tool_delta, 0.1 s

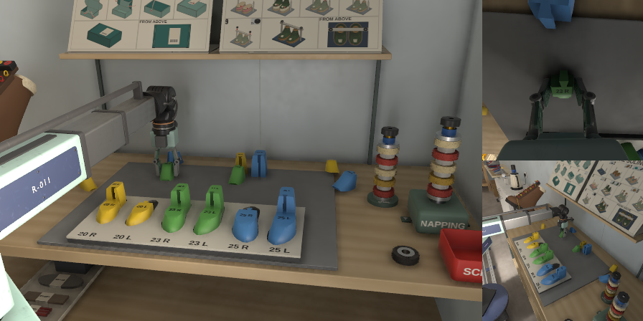R -239 505 1209, 0 100 0, 100 0 -10, 42. Base. Camera 532, -1 37 93, 100 2 0

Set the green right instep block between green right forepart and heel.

R500500499500500500489
